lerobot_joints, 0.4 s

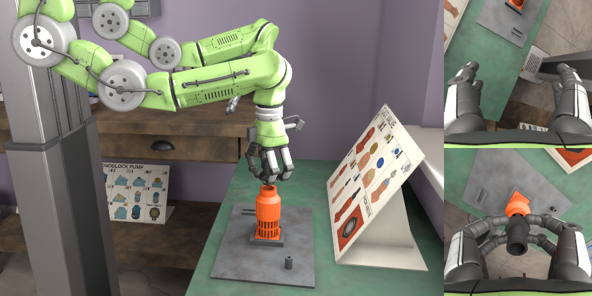R joints -15 -15 59 56 137 124 -154, 472 -90 164, 0 1 -100, 59 -81 -1, 21, tips 18 -19 130, 18 17 131, -18 17 130, -18 -18 131. L joints 21 -29 74 60 138 158 126, 404 214 235, -8 -46 -88, -89 -37 27, 126, tips 18 74 147, 18 -74 147, -18 -74 147, -18 74 147. Torso joints 834. Base. Camera 536 -963 564, -18 92 -34, 98 18 -3
{"right_j1.pos": -15.0, "right_j2.pos": -15.2, "right_j3.pos": 58.9, "right_j4.pos": 55.9, "right_j5.pos": 137.3, "right_j6.pos": 123.8, "right_j7.pos": -154.2, "right_grip.pos": 17, "right_thumb_x.pos": 17.9, "right_thumb_y.pos": -19.5, "right_thumb_z.pos": 130.1, "right_index_x.pos": 18.4, "right_index_y.pos": 17.4, "right_index_z.pos": 130.5, "right_middle_x.pos": -18.4, "right_middle_y.pos": 16.8, "right_middle_z.pos": 130.3, "right_ring_x.pos": -18.4, "right_ring_y.pos": -18.0, "right_ring_z.pos": 130.8, "left_j1.pos": 21.0, "left_j2.pos": -29.4, "left_j3.pos": 73.9, "left_j4.pos": 59.5, "left_j5.pos": 137.9, "left_j6.pos": 158.0, "left_j7.pos": 125.7, "left_grip.pos": 100, "left_thumb_x.pos": 18.4, "left_thumb_y.pos": 74.0, "left_thumb_z.pos": 146.6, "left_index_x.pos": 18.4, "left_index_y.pos": -74.1, "left_index_z.pos": 146.5, "left_middle_x.pos": -18.4, "left_middle_y.pos": -74.1, "left_middle_z.pos": 146.5, "left_ring_x.pos": -18.4, "left_ring_y.pos": 74.1, "left_ring_z.pos": 146.5, "t1.pos": 833.7, "forward.pos": 0.0, "left.pos": 0.0, "turn_left.pos": 0.0}

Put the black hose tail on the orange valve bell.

{"right_j1.pos": -15.5, "right_j2.pos": -14.2, "right_j3.pos": 56.0, "right_j4.pos": 57.2, "right_j5.pos": 137.8, "right_j6.pos": 122.3, "right_j7.pos": -152.9, "right_grip.pos": 5, "right_thumb_x.pos": 18.1, "right_thumb_y.pos": -12.0, "right_thumb_z.pos": 125.8, "right_index_x.pos": 18.4, "right_index_y.pos": 3.1, "right_index_z.pos": 123.2, "right_middle_x.pos": -18.4, "right_middle_y.pos": 2.1, "right_middle_z.pos": 122.4, "right_ring_x.pos": -18.4, "right_ring_y.pos": -2.9, "right_ring_z.pos": 122.7, "left_j1.pos": 21.0, "left_j2.pos": -29.9, "left_j3.pos": 75.5, "left_j4.pos": 58.8, "left_j5.pos": 137.1, "left_j6.pos": 159.0, "left_j7.pos": 125.0, "left_grip.pos": 100, "left_thumb_x.pos": 18.4, "left_thumb_y.pos": 74.0, "left_thumb_z.pos": 146.6, "left_index_x.pos": 18.4, "left_index_y.pos": -74.1, "left_index_z.pos": 146.5, "left_middle_x.pos": -18.4, "left_middle_y.pos": -74.1, "left_middle_z.pos": 146.5, "left_ring_x.pos": -18.4, "left_ring_y.pos": 74.1, "left_ring_z.pos": 146.5, "t1.pos": 828.6, "forward.pos": 0.0, "left.pos": 0.0, "turn_left.pos": 0.0}
